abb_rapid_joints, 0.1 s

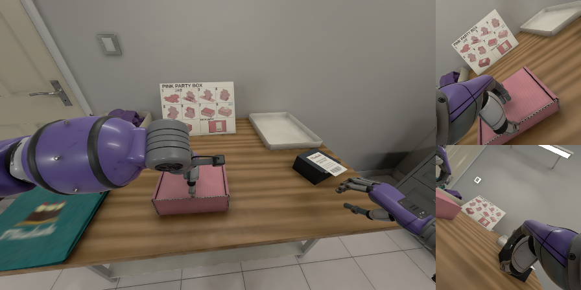R joints -25 41 48 125 -71 21 128, 388 -406 96, 63 13 -76, 75 15 65, 28, tips 14 26 125, 21 68 125, 4 69 125, -13 69 121. L joints 117 31 -88 121 56 -90 86, 477 22 120, -8 0 -100, -99 6 8, 50, tips 15 -15 125, 21 -79 126, 4 -79 126, -13 -80 121. Torso joints 368. Base. Camera 191 -11 463, 80 -11 -59, -13 -99 0
T_ROB_R: MoveAbsJ [-24.7,40.8,47.6,124.9,-70.6,21.2,128.1], vmax, fine, tool0;
T_ROB_R: g_MoveTo 27.7;
T_ROB_R: Set_thumb [14.5,25.7,124.7];
T_ROB_R: Set_index [20.7,68.3,125.0];
T_ROB_R: Set_middle [3.8,68.6,125.3];
T_ROB_R: Set_ring [-12.9,69.3,121.4];
T_ROB_L: MoveAbsJ [117.3,31.3,-87.6,120.9,55.6,-89.6,85.7], vmax, fine, tool0;
T_ROB_L: g_MoveTo 49.6;
T_ROB_L: Set_thumb [14.7,-14.8,124.7];
T_ROB_L: Set_index [21.1,-79.3,125.6];
T_ROB_L: Set_middle [4.1,-79.4,125.9];
T_ROB_L: Set_ring [-12.5,-79.7,121.3];
Set_torso [367.8];
Set_base [0.0,0.0,0.0];

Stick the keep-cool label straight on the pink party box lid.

T_ROB_R: MoveAbsJ [-23.9,48.7,54.3,114.7,-65.5,32.2,128.7], vmax, fine, tool0;
T_ROB_R: Set_thumb [14.6,25.7,124.7];
T_ROB_L: MoveAbsJ [117.6,31.3,-87.3,120.9,56.0,-89.8,85.5], vmax, fine, tool0;
T_ROB_L: g_MoveTo 49.5;
T_ROB_L: Set_thumb [14.6,-14.6,124.9];
T_ROB_L: Set_index [21.1,-79.1,125.6];
T_ROB_L: Set_middle [3.9,-79.5,126.0];
T_ROB_L: Set_ring [-12.5,-80.5,121.3];
Set_torso [366.9];
